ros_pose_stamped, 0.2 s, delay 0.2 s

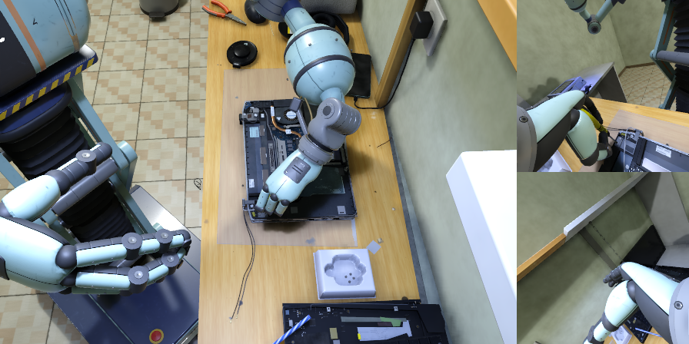R 505 -36 493, 7 94 -32, 99 -10 -8, 96, tips 15 -12 123, 21 106 124, 4 106 125, -13 107 122. L 453 222 81, -16 -14 -98, -9 99 -13, 7, tips 17 -31 106, 18 -62 108, 7 -44 74, -10 -40 66. Camera 707 -103 814, -36 41 -84, 74 67 1
right_pose: {position: {x: 0.5049, y: -0.0364, z: 0.4926}, orientation: {x: -0.618, y: -0.527, z: -0.410, w: 0.414}}
right_gripper: {position: 0.0960}
right_thumb: {thumb_x: 0.0149, thumb_y: -0.0120, thumb_z: 0.1231}
right_index: {index_x: 0.0211, index_y: 0.1056, index_z: 0.1242}
right_middle: {middle_x: 0.0039, middle_y: 0.1063, middle_z: 0.1253}
right_ring: {ring_x: -0.0125, ring_y: 0.1067, ring_z: 0.1216}
left_pose: {position: {x: 0.4529, y: 0.2221, z: 0.0806}, orientation: {x: 0.042, y: -0.993, z: 0.068, w: 0.086}}
left_gripper: {position: 0.0067}
left_thumb: {thumb_x: 0.0171, thumb_y: -0.0313, thumb_z: 0.1059}
left_index: {index_x: 0.0178, index_y: -0.0622, index_z: 0.1078}
left_middle: {middle_x: 0.0066, middle_y: -0.0438, middle_z: 0.0744}
left_ring: {ring_x: -0.0102, ring_y: -0.0398, ring_z: 0.0659}

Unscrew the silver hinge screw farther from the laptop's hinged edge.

right_pose: {position: {x: 0.5061, y: -0.0369, z: 0.4918}, orientation: {x: -0.618, y: -0.527, z: -0.410, w: 0.414}}
left_pose: {position: {x: 0.4534, y: 0.2223, z: 0.0783}, orientation: {x: 0.043, y: -0.993, z: 0.067, w: 0.086}}
left_thumb: {thumb_x: 0.0170, thumb_y: -0.0314, thumb_z: 0.1059}
left_index: {index_x: 0.0176, index_y: -0.0621, index_z: 0.1077}
left_middle: {middle_x: 0.0065, middle_y: -0.0439, middle_z: 0.0742}
left_ring: {ring_x: -0.0102, ring_y: -0.0399, ring_z: 0.0660}
